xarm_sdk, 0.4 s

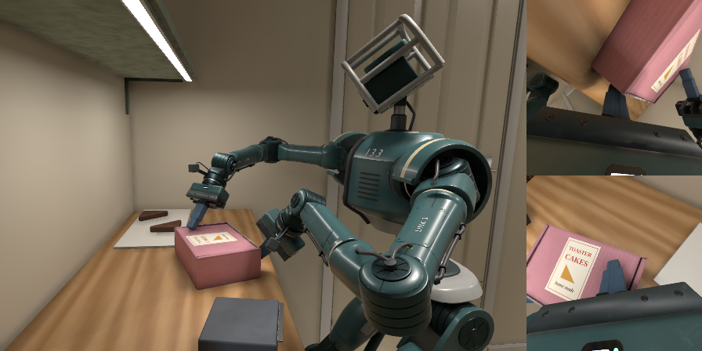R 554 -99 940, 43 51 -75, 76 -65 0, 0. L 384 17 894, 41 -54 -73, 55 -50 67, 0. Base. Camera 510 817 1224, -16 -97 -16, -99 16 2
right.set_servo_cartesian([553.7, -98.8, 940.4, 179.7, -41.8, 50.0])
right.set_gripper_position(0)
left.set_servo_cartesian([383.8, 17.2, 894.3, 137.5, 5.4, 42.7])
left.set_gripper_position(0)
base.move(0.0, 0.0, 0.0)

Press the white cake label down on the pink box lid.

right.set_servo_cartesian([552.4, -99.8, 935.5, 180.0, -41.0, 49.9])
right.set_gripper_position(4)
left.set_servo_cartesian([411.2, 47.6, 895.5, 137.5, 5.3, 43.1])
left.set_gripper_position(1)
base.move(0.2, -0.1, 0.0)
